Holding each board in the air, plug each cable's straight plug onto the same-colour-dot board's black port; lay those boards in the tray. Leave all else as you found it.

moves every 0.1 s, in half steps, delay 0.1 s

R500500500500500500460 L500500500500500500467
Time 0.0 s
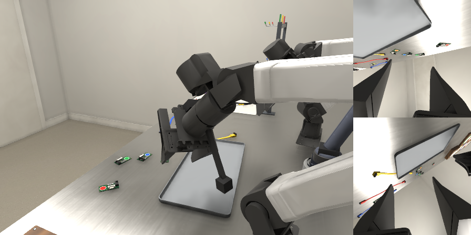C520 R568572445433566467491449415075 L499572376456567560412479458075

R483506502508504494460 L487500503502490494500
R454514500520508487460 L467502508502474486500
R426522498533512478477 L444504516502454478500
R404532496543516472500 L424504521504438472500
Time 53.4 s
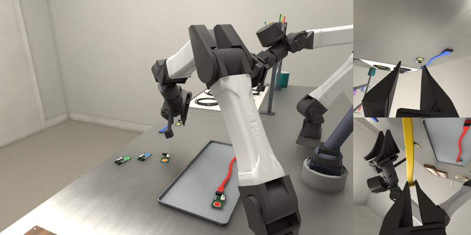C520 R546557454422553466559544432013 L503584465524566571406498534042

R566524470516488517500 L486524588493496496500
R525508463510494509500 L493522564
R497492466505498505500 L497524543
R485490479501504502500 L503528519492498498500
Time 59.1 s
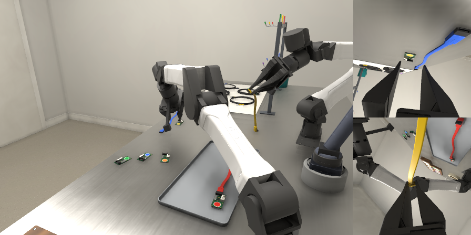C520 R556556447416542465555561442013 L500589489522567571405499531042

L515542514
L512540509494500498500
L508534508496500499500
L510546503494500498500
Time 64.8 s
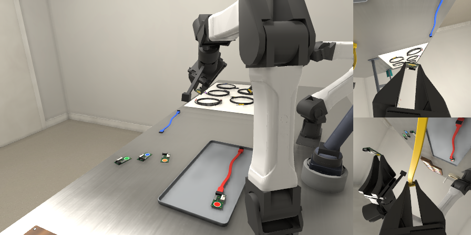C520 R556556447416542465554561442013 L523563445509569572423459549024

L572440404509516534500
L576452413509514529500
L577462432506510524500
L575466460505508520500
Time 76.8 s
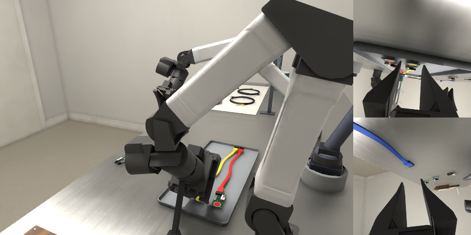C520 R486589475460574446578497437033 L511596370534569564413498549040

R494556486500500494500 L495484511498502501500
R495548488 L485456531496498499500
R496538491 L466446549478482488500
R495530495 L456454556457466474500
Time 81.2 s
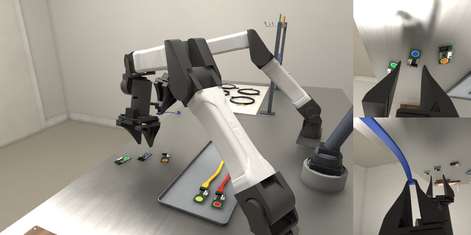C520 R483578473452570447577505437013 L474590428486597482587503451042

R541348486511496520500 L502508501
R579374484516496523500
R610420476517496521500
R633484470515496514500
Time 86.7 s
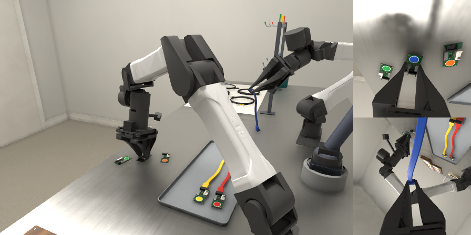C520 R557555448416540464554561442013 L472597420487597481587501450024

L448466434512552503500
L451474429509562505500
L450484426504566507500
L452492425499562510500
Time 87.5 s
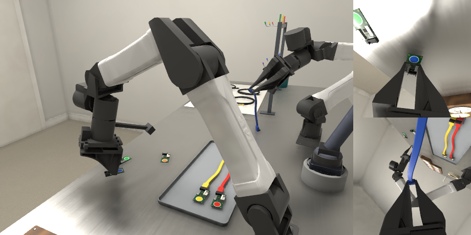C520 R557555448416540464554561442013 L454593394475597495537504407024

L482522466500504500500
L488522474501502498500
L490520483
L494522486
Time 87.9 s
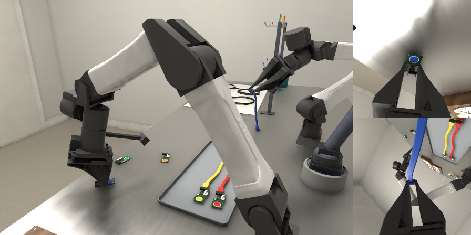C520 R557555448416540463554561442013 L450596387474596495532504405024

L499524489499500498500
L501526490
L502526492
L502524492
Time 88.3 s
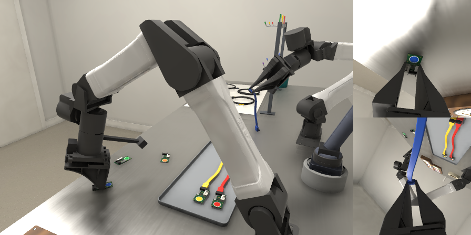C520 R557555448416540463554561442013 L449598386473596496532505405024

L502524492
hold
hold
L500500500500500500500
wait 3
L500502500500500500518
hold
L499502496
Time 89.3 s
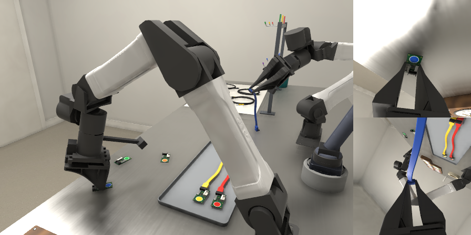C520 R557555448416540463554561442013 L449598386473596496532505405024

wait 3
L505500491496500501500
L506494491494498509500
L507490489490498520500
L511488491488498530500
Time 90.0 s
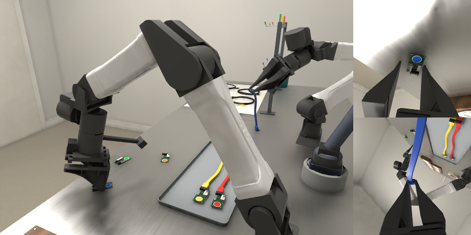C520 R557555448416540463554561442013 L448597387471596497532507405042

L514488495486498536500
L512486501488498538500
L509488505489498541500
L509488505488498542500
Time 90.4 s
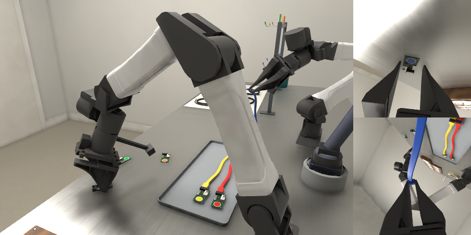C520 R557555448416540463554561442013 L450597386456589489532504405042

L510492503489498539500
L510494503492498531500
L510500503494498521500
L508508502497498512500
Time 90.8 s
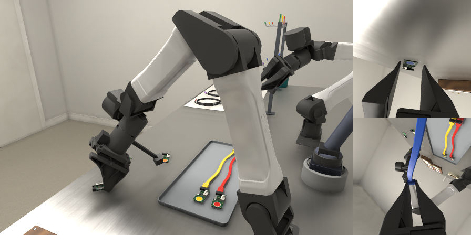C520 R557555448416540463554561442013 L452597386435574482531504405042

L510516501499500504500
hold
hold
L506498510505502497500
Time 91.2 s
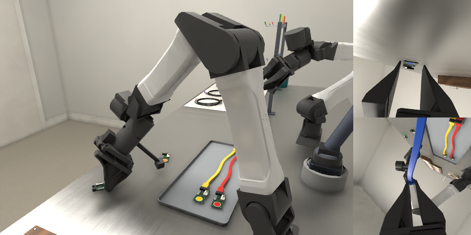C520 R557555448416540463554561442013 L453597386431569479532503405042

L504484518509502498500
L505486518507502498500
L507494519502500499500
L506502516502502499500
L504510509503502497500
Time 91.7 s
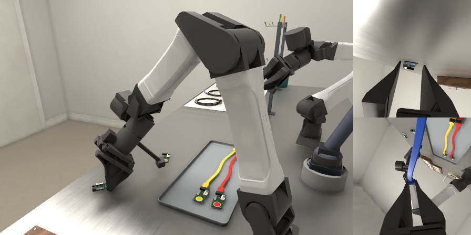C520 R557555448416540463554561442013 L454597387432570479532503405042

L503514505
L503516505
hold
hold
R521510522504502499500 L499498504
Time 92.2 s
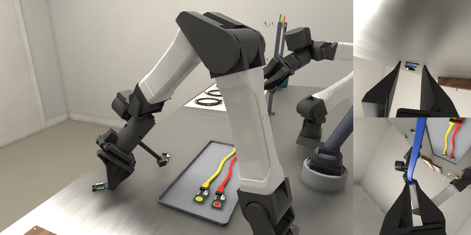C520 R557555448416540463554561442013 L454597388432571480532504405042

R539530540510502494500 L494486500502500501500
R523526521512502495500 L491490504
R494504486507502498500 L488498505
R480488474502502501500 L494508500502500499500
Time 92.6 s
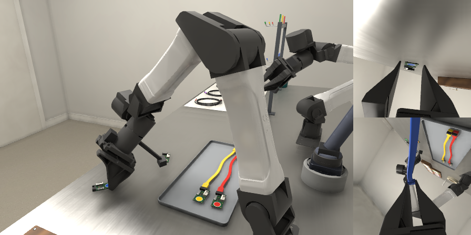C520 R560557452416543467554563445013 L454597387433571480532503405042

R480484482499504502500 L501516496501500498460
R483474493496506505500 L504518495499500498460
R485466494495506509500 L504518495499500498460
L506518493
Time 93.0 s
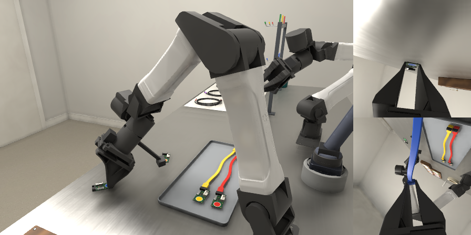C520 R558556448416544468554563443013 L453597387432571480532504405024

R492478498
R494482500
L507512496
L515482504500500500500
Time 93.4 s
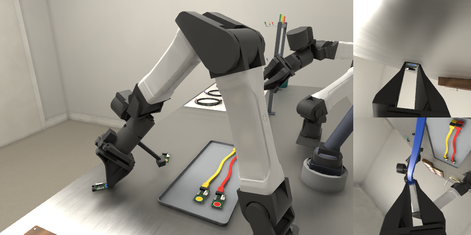C520 R557555448415542469552563443013 L454597388432571480532504405024

L529446514499500502500
L555420525499506502500
L572406538499518502500
L586416540494538498500
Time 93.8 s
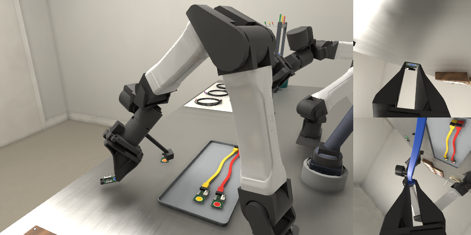C520 R557555448415542469552563443013 L462590390433572480529501404024

L596434535486558496500
L598442535483572495500
L597450531478578496500
L592454527475580499500
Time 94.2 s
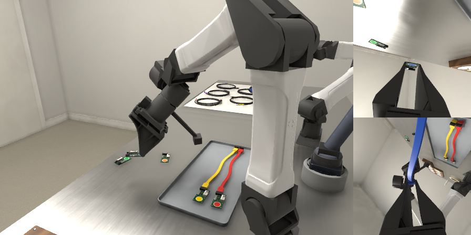C520 R557555448415542469552563443013 L478577398431572501492493401024

L591458525474584503500
L589460524478586506500
L588460526479586509500
L584458533482586512500
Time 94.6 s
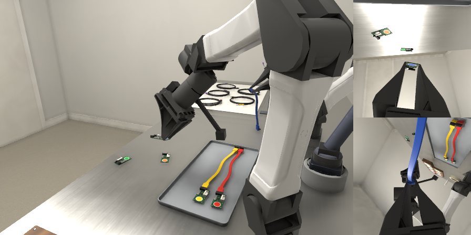C520 R557555448415542469552563443013 L494569403436572526444478420024

L585454540485586517500
L586450542488586520500
L587444545492584521500
L587444545494584523500
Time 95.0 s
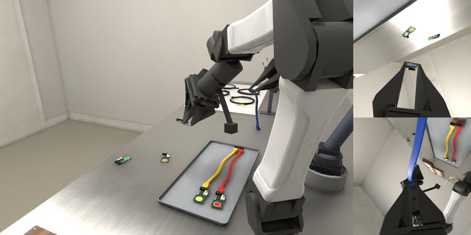C520 R557555448415542469552563443013 L510561411449570550414464463024

L589444545498584524500
L594444544499582527500
L596444545503582528500
L595448547503576526500
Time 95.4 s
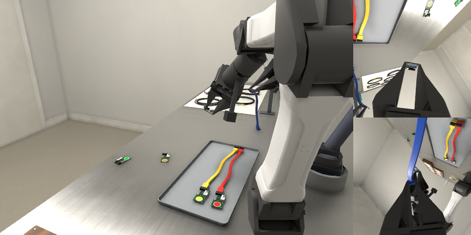C520 R557555448415542469552563443013 L526554418470568567415449513024

L593454548504570524500
L587456547505560520500
L579464546505550518500
L567472543505536514500
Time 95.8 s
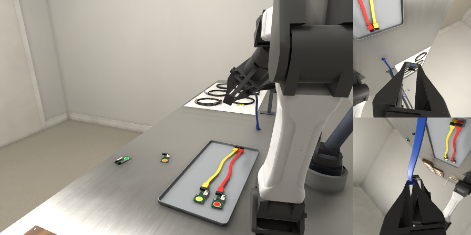C520 R557555448415542469552563443013 L542547425490565576436438545024

L555478540504520509500
L544484535
L531490529504504501500
L519494520
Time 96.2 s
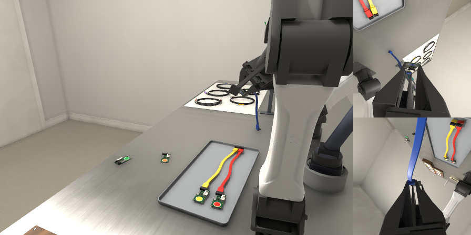C520 R557555448415542469552563443013 L551545431496564577446434552024

hold
L506490510
hold
R494488500
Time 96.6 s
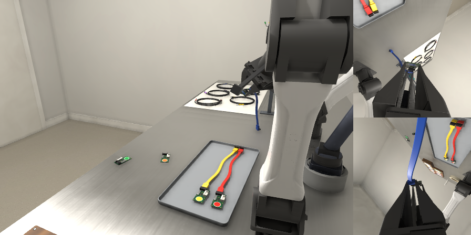C520 R557555448415542469552563443013 L552545432497564577446434553024

R494496498
R495504496500500500500
R495508495
R493510494
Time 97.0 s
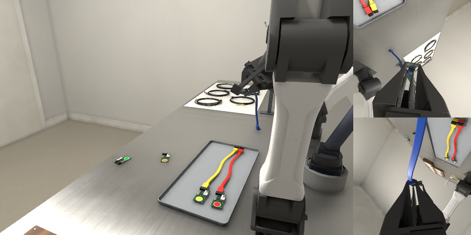C520 R557555448415542469552563443013 L552545432497564577446434553024

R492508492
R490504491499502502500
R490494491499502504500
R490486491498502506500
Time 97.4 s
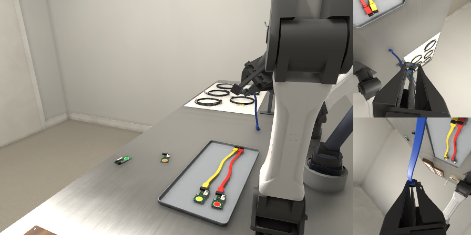C520 R556555446415542469552563443013 L552545432497564577446434553024

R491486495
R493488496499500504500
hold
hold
